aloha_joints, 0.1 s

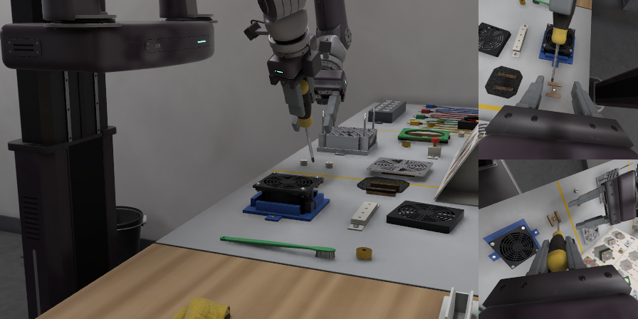R joints -14 11 61 84 67 35 -33, 386 13 1002, 0 55 -84, 22 82 53, 30. L joints 16 32 50 89 66 45 11, 372 127 943, 1 -67 -74, -100 0 -1, 55. Torso joints 827. Base. Camera 731 -1068 1163, -39 89 -23, 92 40 0
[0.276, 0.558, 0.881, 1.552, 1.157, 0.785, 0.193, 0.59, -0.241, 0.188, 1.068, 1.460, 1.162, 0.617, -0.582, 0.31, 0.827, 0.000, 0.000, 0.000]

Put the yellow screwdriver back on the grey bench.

[0.231, 0.546, 0.896, 1.557, 1.205, 0.776, 0.187, 0.59, -0.191, 0.215, 1.288, 1.291, 1.376, 0.736, -1.011, 0.00, 0.827, 0.000, 0.000, 0.000]
